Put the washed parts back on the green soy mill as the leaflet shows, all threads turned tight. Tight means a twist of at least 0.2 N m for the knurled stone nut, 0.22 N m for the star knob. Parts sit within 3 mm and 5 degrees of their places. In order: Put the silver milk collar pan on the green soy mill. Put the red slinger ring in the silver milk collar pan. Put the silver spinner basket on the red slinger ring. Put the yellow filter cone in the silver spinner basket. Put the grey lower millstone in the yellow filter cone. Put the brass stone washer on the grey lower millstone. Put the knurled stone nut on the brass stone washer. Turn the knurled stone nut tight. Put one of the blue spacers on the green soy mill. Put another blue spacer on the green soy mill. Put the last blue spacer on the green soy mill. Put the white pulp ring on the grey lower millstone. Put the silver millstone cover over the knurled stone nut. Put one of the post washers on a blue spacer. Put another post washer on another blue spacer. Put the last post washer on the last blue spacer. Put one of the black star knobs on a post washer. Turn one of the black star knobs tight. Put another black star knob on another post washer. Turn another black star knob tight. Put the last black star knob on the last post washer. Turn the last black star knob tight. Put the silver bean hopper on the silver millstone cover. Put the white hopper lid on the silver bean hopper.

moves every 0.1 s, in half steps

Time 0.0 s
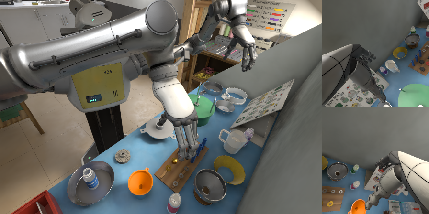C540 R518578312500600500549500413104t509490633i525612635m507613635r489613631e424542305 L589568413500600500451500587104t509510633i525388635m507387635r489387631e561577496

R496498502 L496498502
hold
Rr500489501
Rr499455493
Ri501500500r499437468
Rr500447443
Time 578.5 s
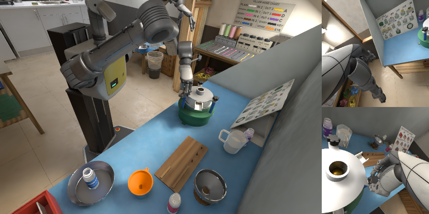C540 R544621426500600500505500400023t515530634i526570635m506569635r489547560e498529388 L548568557500600500404500529104t509510633i525388635m507387635r489387631e469577598

Rt500509498i499495499m500496499
Rt500499500i499500500m500500499
Ri500501500m500501500
hold
Rt500500499i500501500m500501500
Rt500498500i500502500m500502500
Rt499495500i500507500m500507500r500499503
Rt499493500i500507500m501509500r500499505
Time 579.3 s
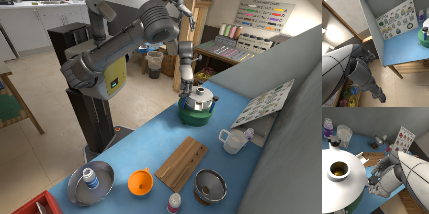C540 R545621426500600500505500400035t514525634i526576636m506576635r489546562e498529388 L548568557500600500404500529104t509510633i525388635m507387635r489387631e469577598

Rt499496500m501506500r500499506
Rr500499506
Rr500499505
R496498498500498500500r500498504
R496500498500480500500e496494498
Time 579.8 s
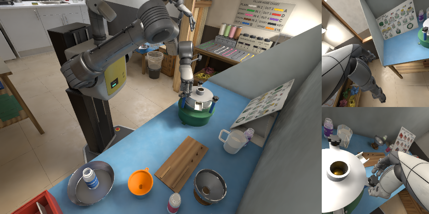C540 R545621426500600500508500400042t514522634i526579636m507580635r489544570e498529388 L548568557500600500404500529104t509510633i525388635m507387635r489387631e469577598

R498500498500458500500
R498498498500430500500
R498498500502408500500
R498498500502398500500
R496498500502396500500e482506406
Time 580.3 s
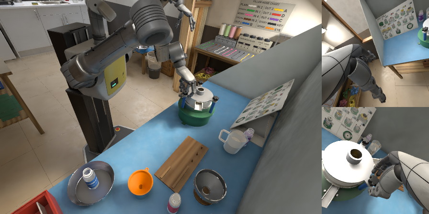C540 R545621426499600499575500434042t514522634i526579636m507580635r489543571e494527374 L548568557500600500404500529104t509510633i525388635m507387635r489387631e469577598

R496498500502394500500
R496498500502394500500e478528389
R498500498502394498500
R498498498504394498500e470536402
R496498498504394500500
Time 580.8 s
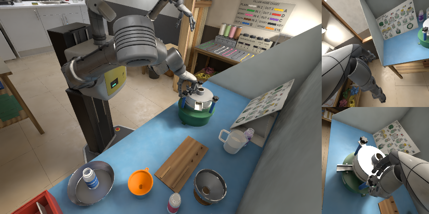C540 R545621426499600498596501527042t514522634i526579636m507580635r489543571e487533347 L548568557500600500404500529104t509510633i525388635m507387635r489387631e469577598

R496498498502398500500
R498498500502416500500e479480494
R500496500502438500500e483452530
R500496500502450500500
R502496498502454498500e508502505
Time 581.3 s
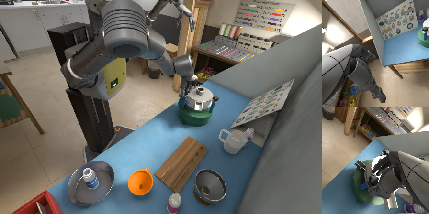C540 R545621426500600499559501581042t514522634i526579636m507580635r489543571e481527346 L548568558500600500404500529104t509510633i525388635m507387635r489387631e469578598

R500498498500446498500e530582449
R496500496500432502500
R497500494502424502500
R494498499502430500500
R494496503500442500500i500498500m500499500e535560510
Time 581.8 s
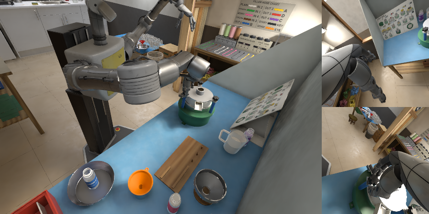C540 R545621426501600500502500600041t514522634i526579636m507580635r489543571e491553335 L548568557500600500404500529104t509510633i525388635m507387635r489387631e469577598

R496496502500466502500t501504500i500495500m500496500
Ri500495500m500495500
R496500498498498500500i500494500m500495500
Rt500503500i500494500m500495500
Ri500494500m500495500
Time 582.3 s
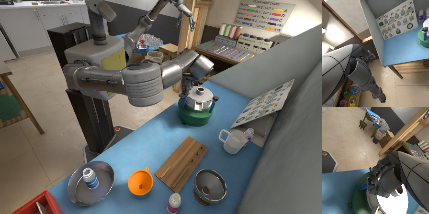C540 R544621426500600500491500600029t515526634i526571636m507573635r489543571e493556337 L548568557500600500404500529104t509510633i525388635m507387635r489387631e469578598

Rt500503500i500497500m500495500
R498498498t500503500i500500499m500495500
Ri499496499m500499499
Rt501516496i498489497m500493497r500500498
Rt502522493i498486496m499490495r500500497
Rt502522493i498486496m499489496r500500497
R498498498500504500500t502523492i498485495m499488495r500500497
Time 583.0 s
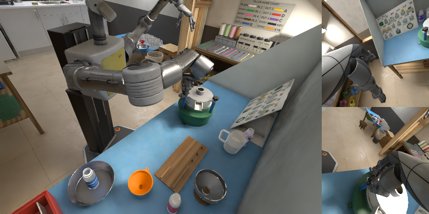C540 R545621426500600500491500600024t515530633i526569636m506570635r489543568e493556337 L548568557500600500404500529104t509510633i525388635m507387635r489387631e469578598

R498498498500522500500t501522493r500500497
R498498498500544500500t502524492r500500497
R498498498500558498500t502526492i497484495m500488495r500501497
R498500498500564498500t502529490i496483494m500487494r500501497e466412518
R498500498500564498500t502529490r500501497
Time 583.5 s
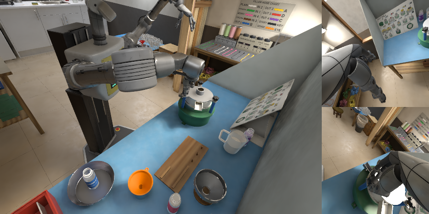C540 R545621426500600499531500595023t515530634i527569635m506569634r489544563e487543337 L548568557500600500404500529104t509510633i525388635m507387635r489387631e469577598

R500498498500562498500t502529490
R498498498500556500500t502529490r500501498e477426550
R496500498500550500500t502529489e496498498
R496500498500550500500t502529489r500502499e512550461
R496498498502552498500t502529489e521566458
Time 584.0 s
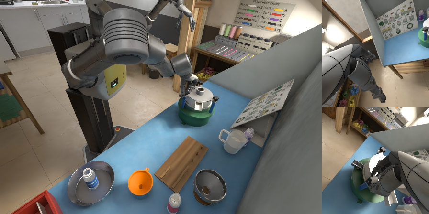C540 R545621426499600499574501567023t515530634i525569635m506569634r489546560e483532342 L548568557500600500404500529104t509510633i525388635m507387635r489387631e469577598

R496500498500570498500t502528490m500487495
R496500498500596500500t501528490i498482494
R498498500500596500500t501528490
R496498500500576500500t501528490
R496498500498564500500t501529489i496483494
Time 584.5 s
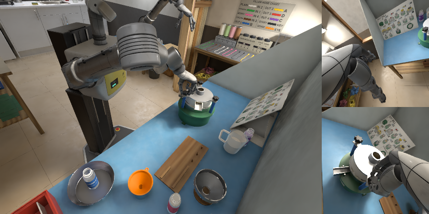C540 R545621426500600500600500499023t515530634i527568635m507569635r489547560e490536347 L548568557500600500404500529104t509510633i525388635m507387635r489387631e469578598

R496498500498560500500t501528489e521480565
R496498500498560500500t501529489
R496498500498560500500t501529490
R496498500500560502500t501529490e517486568
R496498500500560502500t501529489
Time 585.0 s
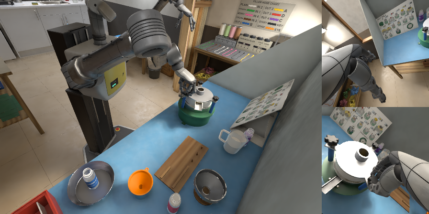C540 R545621425500600500585500447023t515530634i526568635m507569635r489547560e494531363 L548568557500600500404500529104t509510633i525388635m507387635r489387631e469577598

R498498502498562500500t501529489
R498498502498562500500t501529489
R498498502500550502500t501529489
R500498502500534502500t501530489i498484494m499489495
R502498502500518502500t501529489m499494497
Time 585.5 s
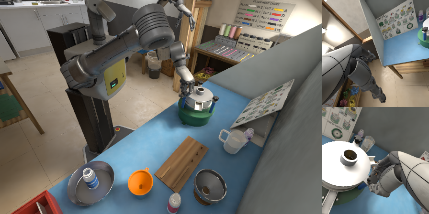C540 R544621425500600500553500415020t515529633i526567635m507565633r489547560e497531375 L548568557500600500404500529104t509510633i525388635m507387635r489387631e469577598

Rt501529489
R502498502500504500500t501529489
Rt501529489
Rt501526492i496486495m500495498
Rt500512497i498494498m500497499
Rt500499500i501500500m500499500
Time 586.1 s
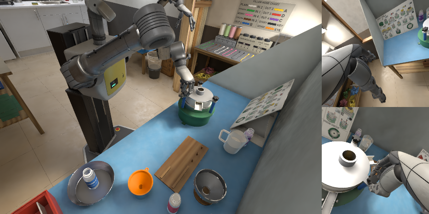C540 R544621425500600499551500414022t515528634i527567635m506565633r489547560e497531376 L548568557500600500404500529104t509510633i525388635m507387635r489387631e469577598

Ri501501500m500501500
R502498504
Rt500502500i500501500m500502500
Rt500501499i500502500m500502500
Rt500497499i500507500m500507500r500499502
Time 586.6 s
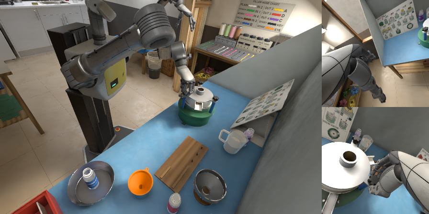C540 R545621426500600500550500413027t514525634i528570635m506567633r489547560e498531376 L548568557500600500404500529104t509510633i525388635m507387635r489387631e469577598

Rt499494500i499510500m501513501r500498505
Rt499494500i498508500m501515501r500499506
Rt500498500m501507501r500499506
Rt500501500m500501501r500499505
Rt500502501m500498501r500498504
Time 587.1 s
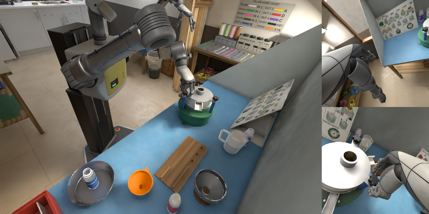C540 R545621426500600500550500413043t514521634i526579635m507580635r489544569e498531376 L548568557500600500404500529104t509510633i525388635m507387635r489387631e469577598

Rr500499503
hold
hold
R498474498
R498452496t500499500i500502500m500501500
R498448482500498500500t499495500i500505500m500505500
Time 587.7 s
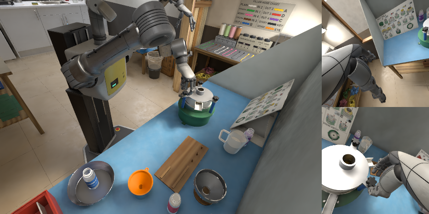C540 R545616426499600500550500413042t514522634i526579635m507580635r489544571e496528375 L548568557500600500404500529104t509510633i525388635m507387635r489387631e469577598

R502460464500494500500t499492500i500508500m500508500e477480467
R507484438500490500500t498490500i500510500m500510500e480492446
R511506417500488500500t498489499i500511500m500511500e484508426
R512520403500488500500t498489499i500511500m500511500e483518416
R513522399500488500500t498489500i500511500m500511500e477522415
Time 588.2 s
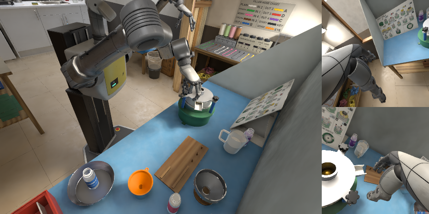C540 R547614408499600500557500418071t512508634i526594635m507595636r489544571e490527359 L548568557500600500404500529104t509510633i525388635m507387635r489387631e469577598

R511522399500488498500t498489500i500511500m500511500e473526415
R511522401500488498500t498490500i500508500m500511500e471528416
R513524401500488500500t498490499i500507500m500511500e468530422
R513524399500488500500e464530426
R513524399500488498500i499503500e462532427
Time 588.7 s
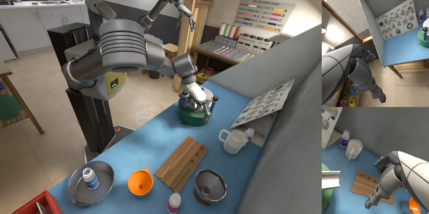C540 R551620380499600500567501426103t509491633i526609635m507612636r489544571e480535336 L548568557500600500404500529104t509510633i525388635m507387635r489387631e469578598

R511522401500488498500i500504500e459532431
R511522401500488498500e458532439
R513522401500486498500e458532443
R513524401500486498500e459532449
R513524399500488500500
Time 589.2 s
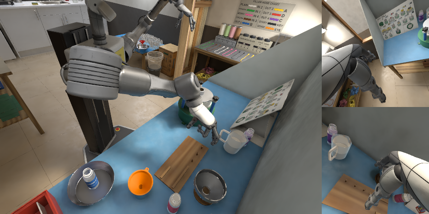C540 R555627353500600500576500435104t509490633i526611635m507613636r489544571e468543319 L548568557500600500404500529104t509510633i525388635m507387635r489387631e469578598

R513522399500488500500
R513522399500488498500
R511524401500488498500e469526471
R510522405500488498500e474522477
R511518415500490498500e482520482
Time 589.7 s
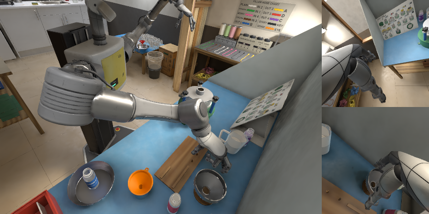C540 R558634326499600500583501444104t509490633i526611635m507613636r489544571e458551310 L548568557500600500404500529104t509510633i525388635m507387635r489387631e469578598

R510516429500492498500
R505510452500494498500
R501504470
R500500480500498498500
R500502484
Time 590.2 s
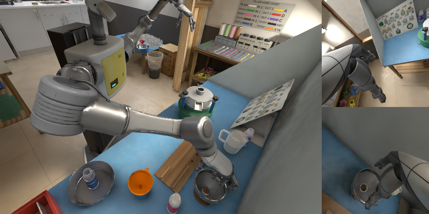C540 R560636314500600501586501449104t509490633i526611635m507613636r489544571e456554308 L548568557500600500404500529104t509510633i525388635m507387635r489387631e469578598

hold
hold
hold
R498498500
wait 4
Rt500499500i500503499
Rt499492497i500512495m500506497r500500506
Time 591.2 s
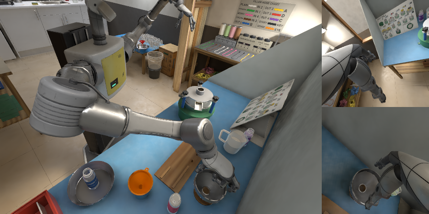C540 R560637313500600501586500449104t509490633i526611635m507613636r489544571e456554308 L548568557500600500404500529104t509510633i525388635m507387635r489387631e469578598

Rt498482491i499520488m500514491r498509528
Rt497476485i499525481m500521485r497547548
Rt498480486i499519483m499520484r497590532
R498498500t499488490i500509490m499517485r500582509
Ri500506494r505547491
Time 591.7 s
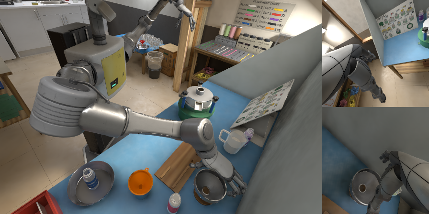C540 R560637313500600501586500449104t506463617i525639615m506638617r486624619e456554308 L548568557500600500404500529104t509510633i525388635m507387635r489387631e469578598

Rr503516492
Rr502510494
Rt500503502i500495505m500496505r501500502
Rt501507504i500491508m500492507r500494507
Rt501508508i500488510m500489510r500489510
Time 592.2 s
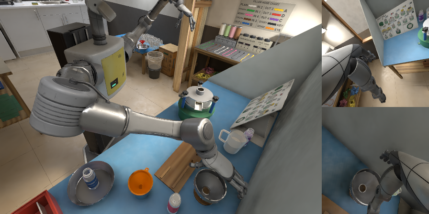C540 R560637313500600501586500449104t506464617i525638617m506639616r489637614e456554308 L548568557500600500404500529104t509510633i525388635m507387635r489387631e469578598

Rt500505505i500494505m500494505r500496504
Rt500504505i500496504m500495505r500496503
Rt500503502i500499500m500499500
Rt499507504i500496501m500498500
Rt500501501i500499501m500498501
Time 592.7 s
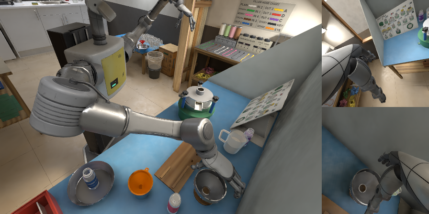C540 R560637313500600501586500449104t507472625i525629623m506631622r489630620e456554308 L548568557500600500404500529104t509510633i525388635m507387635r489387631e469578598

R498506500t499501500i500498501
R498516500498500500500t499505502i500496502m500497501
R498526500t500497499i500501500m500500501
R500532500t500496498
R500534500
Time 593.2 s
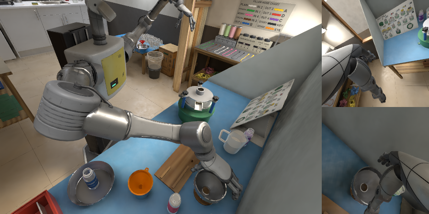C540 R561642313500600500586500449104t507475627i525629624m506630624r489630620e457557307 L548568557500600500404500529104t509510633i525388635m507387635r489387631e469578598

R498534500e514514501
R498528500
R498518500
R496510500
R496504500
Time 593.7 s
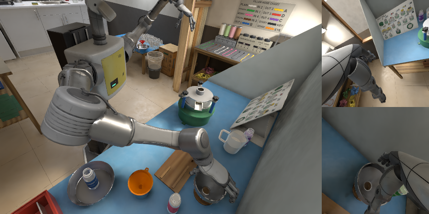C540 R561649313500600500586500449104t507473625i525630624m506630625r489630620e459560307 L548568557500600500404500529104t509510633i525388635m507387635r489387631e469578598

R496502500
hold
R498500500
Rt500501501i500497502m500498502r500499501
Rt501505501i500494504m500494504r500496504
Ri500494504r500496504
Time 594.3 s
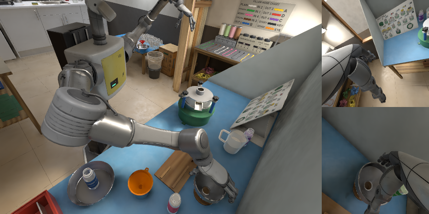C540 R561649313500600500586500449104t507475626i525627626m506628627r489629621e459560307 L548568557500600500404500529104t509510633i525388635m507387635r489387631e469578598

Ri500495504m500494504r500495504
Rt501504501i500495503m500495503r500494504
Rt501505502i500495503m500495503r500493504
Rt501505503i500494503m500495503r500494504
Rt500504503i500496503m500495503r500494503
